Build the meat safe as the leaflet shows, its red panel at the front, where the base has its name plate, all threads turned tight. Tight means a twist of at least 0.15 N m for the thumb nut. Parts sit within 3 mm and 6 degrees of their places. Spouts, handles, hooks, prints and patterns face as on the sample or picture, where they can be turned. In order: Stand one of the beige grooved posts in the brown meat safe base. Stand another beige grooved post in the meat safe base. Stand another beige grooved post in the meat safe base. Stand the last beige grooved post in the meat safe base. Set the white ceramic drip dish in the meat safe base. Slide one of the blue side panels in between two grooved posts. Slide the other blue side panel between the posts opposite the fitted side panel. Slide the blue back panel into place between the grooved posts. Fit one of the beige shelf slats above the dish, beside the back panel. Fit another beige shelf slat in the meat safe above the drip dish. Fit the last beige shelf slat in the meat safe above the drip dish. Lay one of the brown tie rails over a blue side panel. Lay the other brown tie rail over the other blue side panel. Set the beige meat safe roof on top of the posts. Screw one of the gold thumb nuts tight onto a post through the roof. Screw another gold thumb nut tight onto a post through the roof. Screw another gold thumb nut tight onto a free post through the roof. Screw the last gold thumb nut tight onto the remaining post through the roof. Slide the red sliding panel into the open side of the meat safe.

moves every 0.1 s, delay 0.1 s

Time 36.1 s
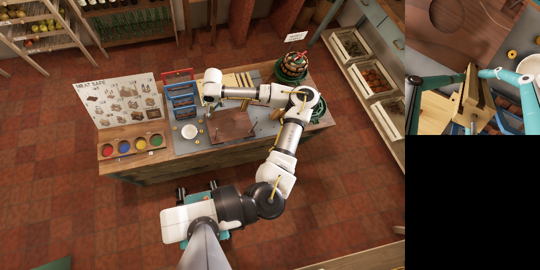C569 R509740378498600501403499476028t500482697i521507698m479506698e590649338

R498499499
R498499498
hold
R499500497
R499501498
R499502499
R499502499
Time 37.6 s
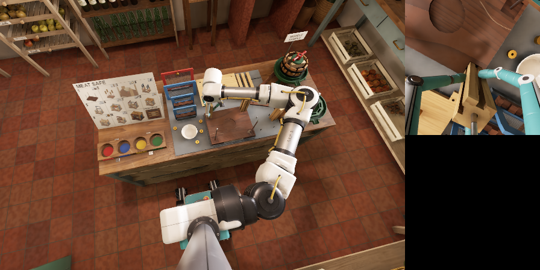C569 R509740378499600501403499476028t500482697i521507698m479506698e590650338

R499498498500499500500
R500499498
R500499499
R500499500
R499499500
R498499500
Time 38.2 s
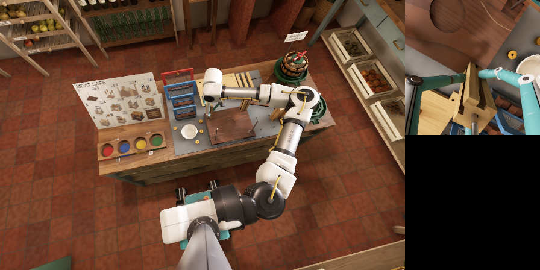C569 R509740378498600501403499475028t500483697i521507698m479506698e591650338

R497499498
R498499498
R499500497
R499501498
R499502498e500500500
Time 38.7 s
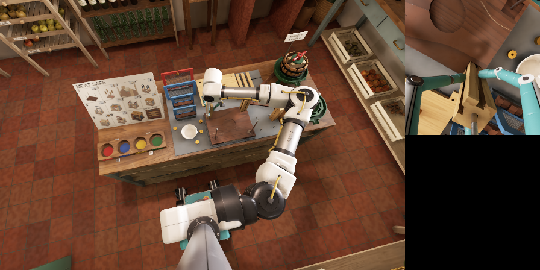C569 R509740378498600501403499475028t500482697i521507698m479506698e590650338

R499502499e500499500
hold
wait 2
R499499499
R499497499
hold
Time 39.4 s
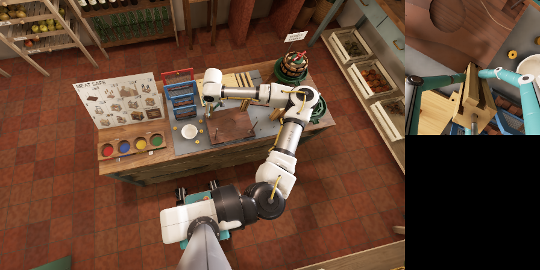C569 R509740379498600501403499475028t500483697i521507698m479506698e590649338

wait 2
R499498498
R499498497500501500500
R500498497
R500498498
R500499500
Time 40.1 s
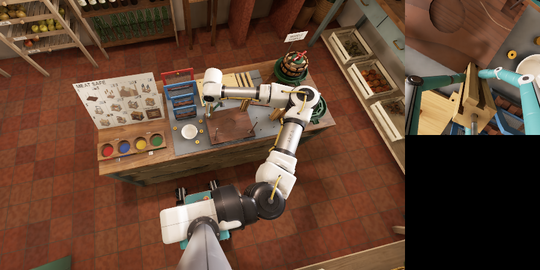C569 R509740378498600501403498476028t500483697i521507698m479507699e591649337

hold
R498499500
hold
R498499498
hold
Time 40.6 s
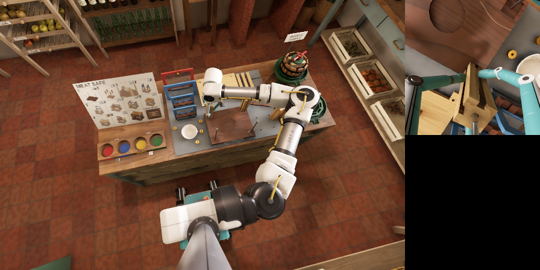C569 R509740379498600500403498476028t500483697i521507698m479507699e590649338

R499501498
R499502498
hold
hold
R499499499
R499498499
R499497499
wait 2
R499498498
R499498497
R500499497
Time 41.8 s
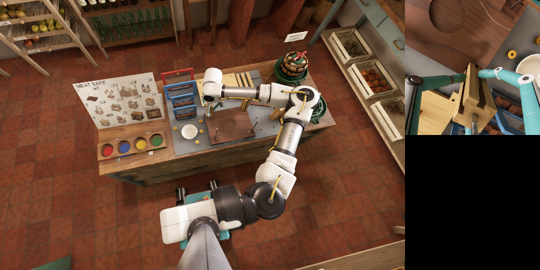C569 R509740378498600500403498476028t500483697i521507698m479507699e591649338

R500499498
R500499500
hold
R499499500
R498499499
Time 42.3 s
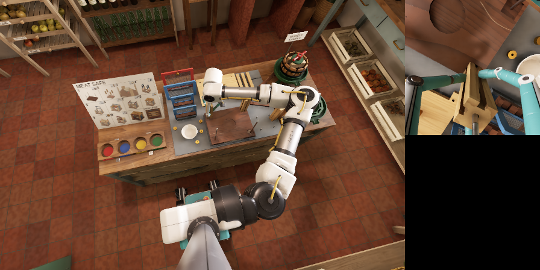C569 R509740378498600500403498476028t500483697i521507698m479507699e591649337

R498499498
R498499497
R499500498
R499502499
hold
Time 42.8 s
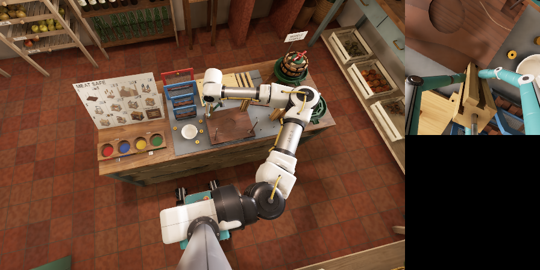C569 R509740378498600500403498476028t500483697i521507698m479507699e591649338

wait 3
Rt500503499i489497497m511498497
Rt500501500i496499499m504499499
Rt500499500i501500500m499500500
Rt500499500i501501500m499501500
Rt500498500i501501500m499501500
Rt500498500i502502500m498502500
Rt500493500i504504500m496504500
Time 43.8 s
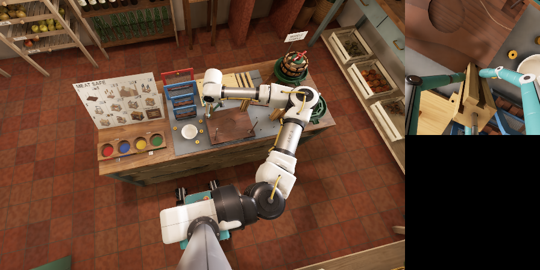C569 R509741378498600500403498476033t500480697i523507698m477507699e590650338

Rt500490501i505506500m495506500
Rt500491502i504506501m497506501
Rm499504501
R500498498t500498501i501502501m500503501
R500492498i500501500m500501500
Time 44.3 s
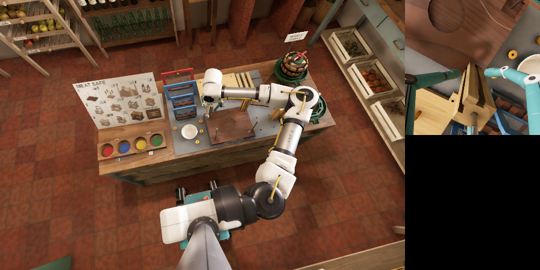C569 R509741378498600500403498476050t500469699i528515699m472515700e590650338

R500484499t500499500i500501500m500501500
R499468499
R499452499e503478497
R500436499
R503427498
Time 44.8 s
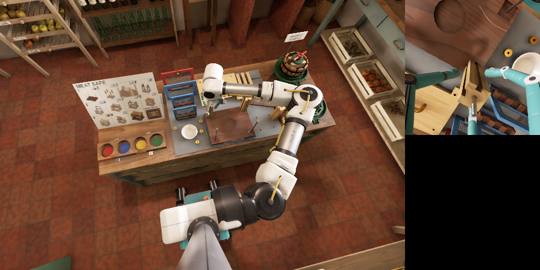C569 R509733378498600501403498476052t500468699i528516699m472516700e591646337

R519431498500498500500e515471487
R538444498500497499500
R558464498499495499500
R571482497499495499500
R579494497499494499500e551509461
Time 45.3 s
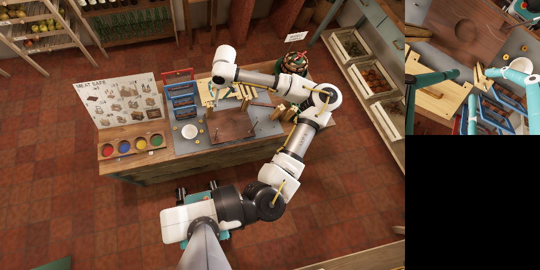C569 R522709379499600501404499473052t500468699i528516699m472516700e599636332

R582500498500494499500e550512458
R582501497500493499500e547513456
R582502497500493499500e543512455
R582503497500494499500
R582506498500494499500
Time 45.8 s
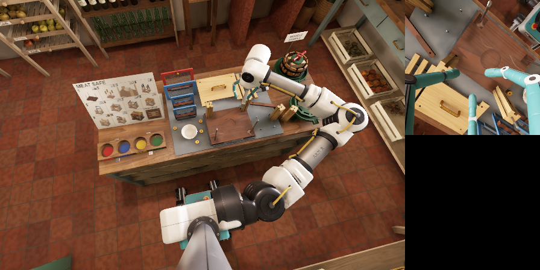C569 R553709379499600500407499465052t500468699i528516699m472516700e618641315

R581512497500494499500
R581516497500494499500
R580519497500494499500
R579520497500494499500
R574520497500494499500
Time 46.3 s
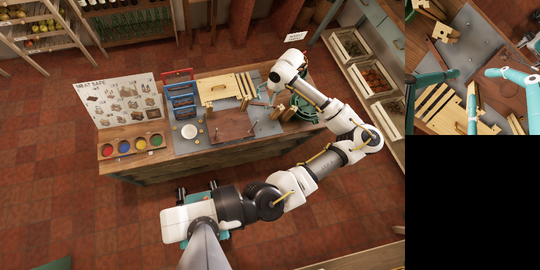C569 R585715379499600500410499457052t500468699i528516699m472516700e630647299

R566518497500495498500
R549516497500496498500
R533513498
R517509499
R507504499501499500500
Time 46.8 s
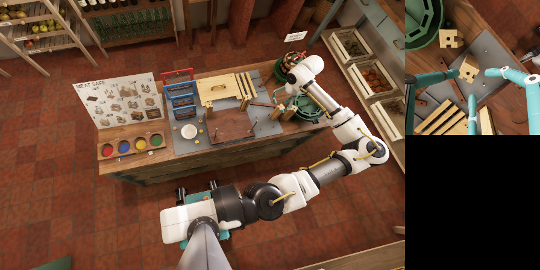C569 R607722379500600499412500452052t500468699i528516699m472516700e634650291

hold
hold
hold
hold
R499503499
R500509500
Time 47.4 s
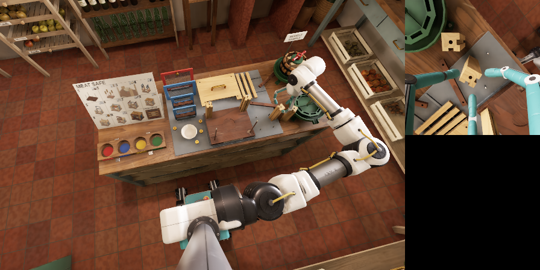C569 R608723379500600500413500451052t500468699i528516699m472516700e634651290

R500517500
R500523500
R499527499
R499529499
R499529498
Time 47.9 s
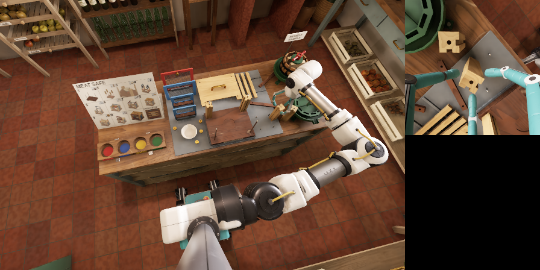C569 R608730379500600500413500451052t500468699i528516699m472516700e634652290

R499529499
R499525499
R499520498e499501504
R500512498e500499502
hold
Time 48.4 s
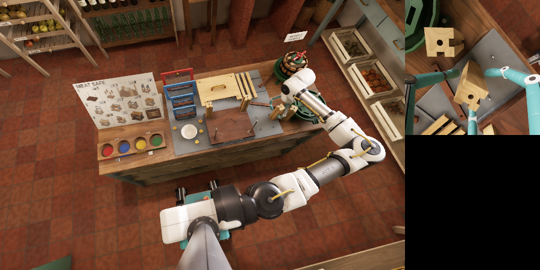C569 R608741379500600500413500451052t500468699i528516699m472516700e634653291

hold
hold
hold
hold
R499499499t500503500i498499500m503498500
Rt500508500i493496500m508496500
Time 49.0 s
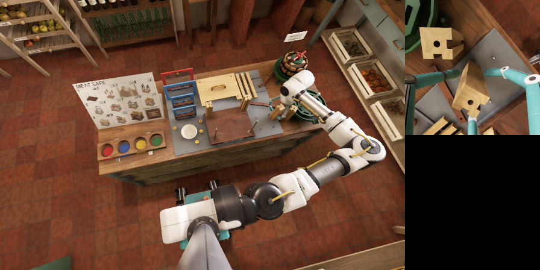C569 R609743379500600500413500451052t500468699i528516699m472516700e634653291

Rt500501500i498500500m502499500
Rt500505499i493496499m507496498
Rt500502500i498499500m502498500
Rt500504500i496498500m504498500
Rt500499500i499500500m501500500
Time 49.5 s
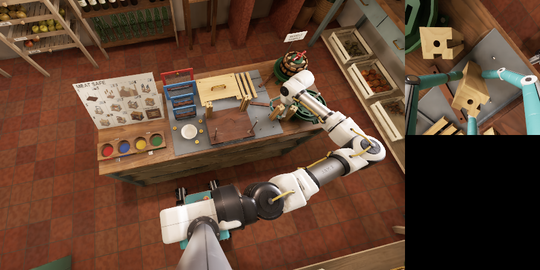C569 R609743379500600500413500451039t500474699i523513699m478512699e634653291

Rt500504499i493496498m507497498
Rt500509497i487493496m513493496
Rt500512497i484492495m516491495
R499497498t500510497
R499492498t500508498i484493495
R499484499m516493495
R497468498
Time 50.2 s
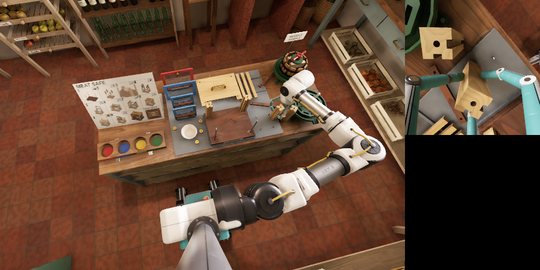C569 R609743379500600500413500451033t500478698i521511699m479510699e634653291

R494453496500501500500m517494495
R483442488500503500500
R472437480500506499500
R463435473500508499500
R457435470500509500500i483494495
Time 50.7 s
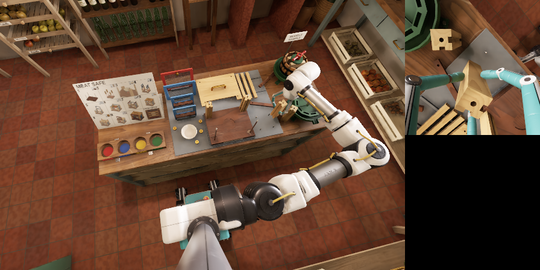C569 R605726376500600501411500454033t500478698i521511699m479511699e635651288

R456436468499509500500
R454437468499509500500
R454438467499510500500i483494495m517495494
R453440467499510500500
R453451466499510500500e494485509
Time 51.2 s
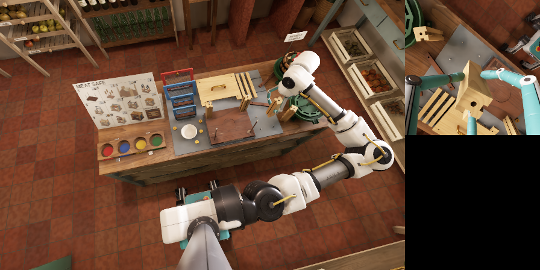C569 R588701365500600501406501465033t500479698i521511699m479511699e635648288

R454465468499509500500
R462482473499508500500
R473494480t500506499i482495495m518495495
R485500488499503501500
hold
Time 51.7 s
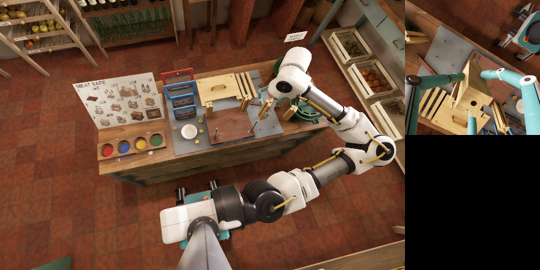C569 R572688354501600500403501476033t500479698i521511699m480511699e633643292

Ri483496495m517496495
hold
hold
hold
R499501499500501500500t500505499
R498503499500501501500i482495495
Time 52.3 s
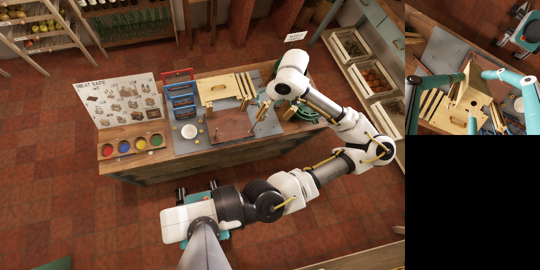C569 R571689352500600500403500477033t500479698i521512699m480512699e633643292

R498505499
R498506499
R499506499
R499506499t500504499
R499506498m518496495
